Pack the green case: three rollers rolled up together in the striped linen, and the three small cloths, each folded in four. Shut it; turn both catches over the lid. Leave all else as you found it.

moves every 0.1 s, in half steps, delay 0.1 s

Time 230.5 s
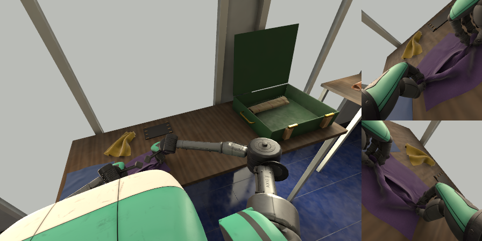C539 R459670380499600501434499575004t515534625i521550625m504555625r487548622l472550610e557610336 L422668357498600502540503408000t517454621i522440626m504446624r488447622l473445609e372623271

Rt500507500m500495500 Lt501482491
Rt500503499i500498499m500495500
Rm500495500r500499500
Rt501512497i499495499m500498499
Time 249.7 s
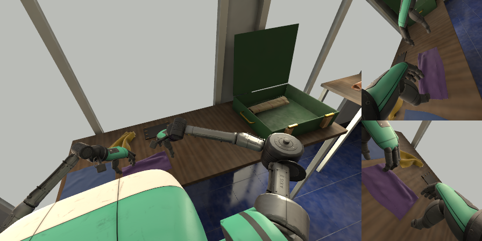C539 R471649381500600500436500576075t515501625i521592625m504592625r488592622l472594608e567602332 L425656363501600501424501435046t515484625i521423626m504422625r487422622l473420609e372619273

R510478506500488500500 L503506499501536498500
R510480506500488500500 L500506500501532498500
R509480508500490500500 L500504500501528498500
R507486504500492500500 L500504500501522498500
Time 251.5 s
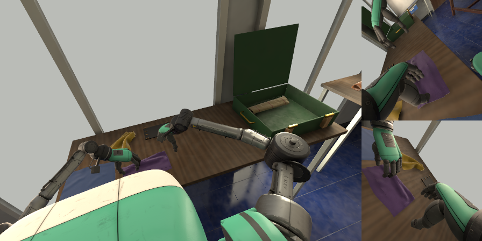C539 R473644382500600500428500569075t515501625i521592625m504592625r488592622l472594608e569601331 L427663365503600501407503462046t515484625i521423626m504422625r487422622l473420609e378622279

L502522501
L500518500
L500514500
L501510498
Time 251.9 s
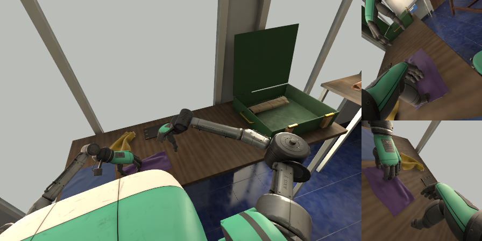C539 R473644382500600500428500569075t515501625i521592625m504592625r488592622l472594608e569601331 L427667365503600501407503462046t515484625i521423626m504422625r487422622l473420609e379624279

hold
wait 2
Lt501497500i500504500m500502501r500503500l500504500
Lt500495500i500506500m500504501r500506500l500506500
Lm500505500
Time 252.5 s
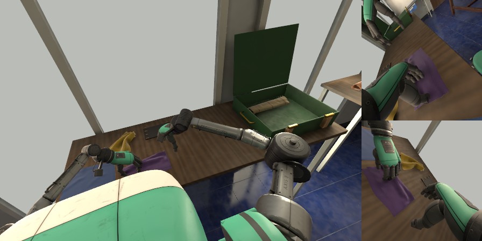C539 R474644382500600500428500569075t515501625i521592625m504592625r488592622l472594608e569601331 L427668365502600501407502462044t515483624i521425626m504423625r487423622l473423609e379624279

Lt500495500m500504500
Lt501493499i500505499m500502499r500505500l500504500
Lt502481496i500511497m500505498r500507500l500506500
Lt503474493i500515496m500507498l500506500
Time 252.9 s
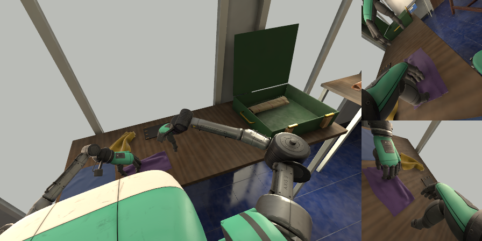C539 R473644382500600500428500569075t515501625i521592625m504592625r488592622l472594608e569601331 L427668365502600501407502462033t515478624i521432625m504428625r487430622l473428609e379624279

Lt501485496i500508498m500505499r500505500l500505500
L500500500t500498500i500502500m500503500r500505500l500505500
Lt499507503i500498502m500501501r500505500l500504500
Lt499508503l500504500
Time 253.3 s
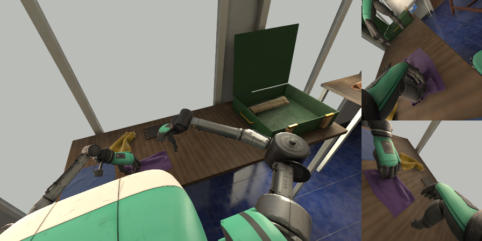C539 R473644382500600500428500569075t515501625i521592625m504592625r488592622l472594608e569601331 L427668365502600501407503462008t516461620i521442623m504434624r487437622l473435609e379625279

Lt499506502i500499501r500503499
Lt500504502m500501501r500503499l500503500
Lt500504502i500499501r500502500
Lr500502500
Li500500501m500501500r500502500l499502500
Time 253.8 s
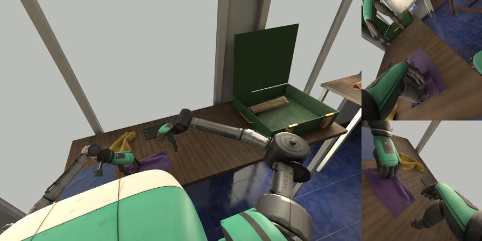C539 R474644382500600500428500569075t515501625i521592625m504592625r488592622l472594608e569601331 L427668365503600501407503462015t515467623i521440625m504435625r487441622l473440609e379624279

L498500499t500503500i500499500r500500501l499500501
R502500501 L500494500t499513502i500488502m499490502r499487503l498488502
R504498500 L500486500t499528502i500471502m499475502r500469502l500475501
R508498502 L502476501t500533500i500468500m500470500r500465499l500466496e496484502
R508498502500498500500 L503472502i500476498r501477498l500476495
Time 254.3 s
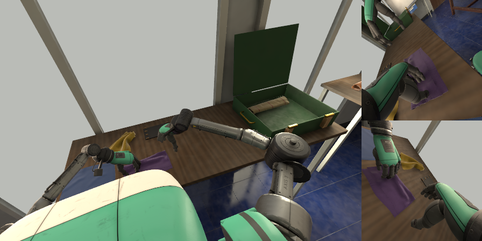C539 R474644383500600500428500569075t515501625i521592625m504592625r488592622l472594608e570601331 L427666365503600501407503462053t514487626i521419628m504419627r487421625l471421611e378623279

R510498503 L508472507m500488498r501487498l501487495
R510498503 L515476511r500494499l501495498
R510498503 L522482515500498500500
R510498503500498500500 L526490515t500501500
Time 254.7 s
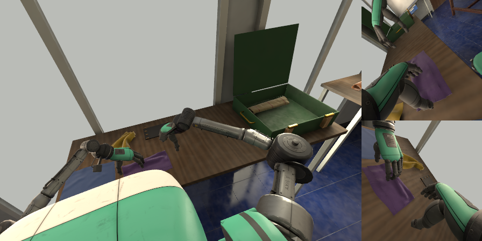C539 R476643383500600500427500568075t515501625i521592625m504592625r488592622l472594608e571601330 L429661367503600501407503462087t515504624i521402626m504402625r487402622l472402605e380621282

R511498502 L528494516
R511498502 L527494518500498500500
R510500503500498500500 L527494518
R510498503 L525496517502498501500
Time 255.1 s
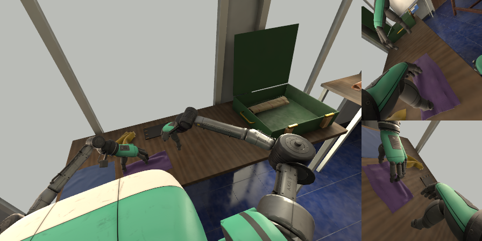C539 R478643384500600500426500568075t515501625i521592625m504592625r488592622l472594608e572601329 L435660370502600500408502461088t515505624i521402626m504401625r487401622l472401605e384620285

R510498503 L528496516502498501500
R508498502 L526496515
R508498502500498500500 L524494514499498502500
R506498501 L518496513
